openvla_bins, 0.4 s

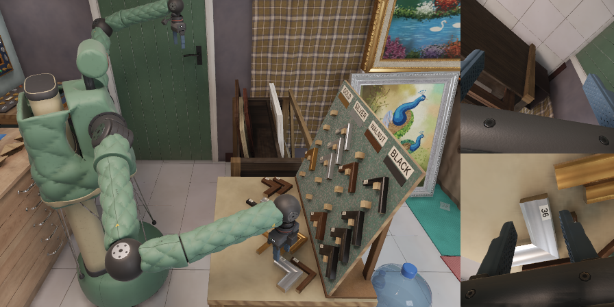R 180 347 1108, 1 84 54, 72 -38 58, 48. L -298 -639 1850, 1 84 54, -47 -47 74, 110. Base. Camera 1689, -1 -84 -54

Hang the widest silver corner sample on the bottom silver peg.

127 138 135 128 128 128 111 128 128 128 128 128 128 255 128 128 128
